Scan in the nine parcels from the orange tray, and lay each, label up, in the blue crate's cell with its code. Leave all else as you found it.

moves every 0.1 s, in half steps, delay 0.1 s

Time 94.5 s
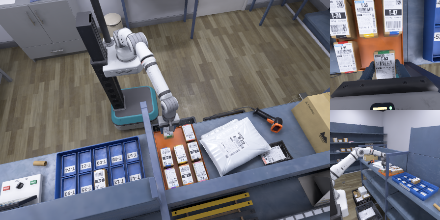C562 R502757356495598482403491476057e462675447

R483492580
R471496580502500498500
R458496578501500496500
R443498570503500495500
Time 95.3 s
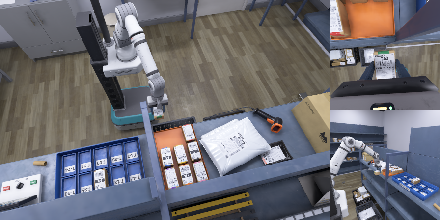C562 R485754385498598482403494476057e449650468

R406494485502500498500
R408494473502500498500
R411494464
R421494450500502498500
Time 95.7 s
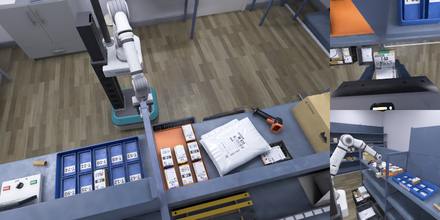C562 R465753383501599484403497476057e440647469

R431494438
R447496428500500498500
R464496417500500498500
R481498410
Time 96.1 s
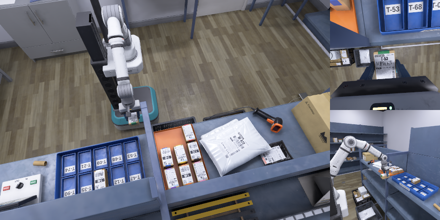C562 R450752371503599484403499477057e434651462

R491498408
R501500407498500498500
R504498404
R510498399
